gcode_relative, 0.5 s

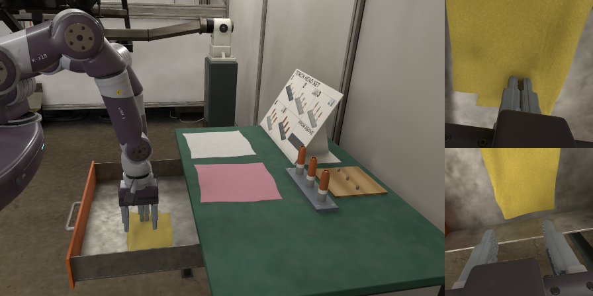R 404 -99 838, 0 0 -100, 100 1 0, 60. L 408 96 727, 1 0 -100, -100 -1 -1, 5. Base. Camera 440 -900 1414, 19 89 -41, 98 -19 4

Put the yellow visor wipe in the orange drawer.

T2 G91 G1 X10.4 Y5.5 Z29.4 A0.0 B0.1 C-6.6 S12.8
